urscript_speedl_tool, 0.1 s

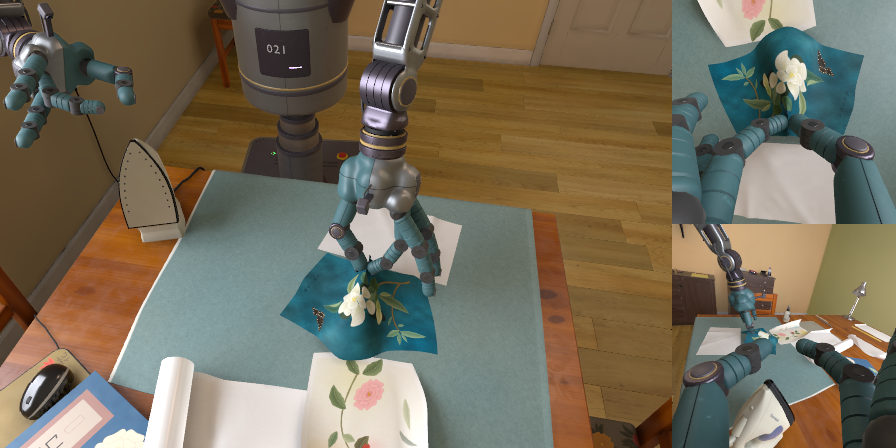R -436 520 819, 79 7 -61, -59 -19 -78, 36, tips 0 -34 231, 37 161 210, 0 31 234, -37 161 210. L 70 770 624, -5 95 -32, -95 6 32, 0, tips 0 22 232, 37 -125 232, 0 -6 234, -37 -124 232. Camera 859, 0 73 69, 100 0 0

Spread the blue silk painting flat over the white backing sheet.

speedl(in_tool([-0.008, 0.002, -0.005, 0.00, 0.00, 0.00]), a=5) # right
rq_move(208) # right
set_thumb([0.000, 0.000, 0.000]) # right
set_index([0.000, 0.000, 0.000]) # right
set_middle([0.000, 0.000, 0.000]) # right
set_ring([0.000, 0.000, 0.000]) # right
speedl(in_tool([0.055, -0.003, -0.078, -0.08, -0.61, -0.03]), a=5) # left
rq_move(255) # left
set_thumb([0.000, 0.000, 0.000]) # left
set_index([0.000, 0.000, 0.000]) # left
set_middle([0.000, 0.000, 0.000]) # left
set_ring([0.000, 0.000, 0.000]) # left
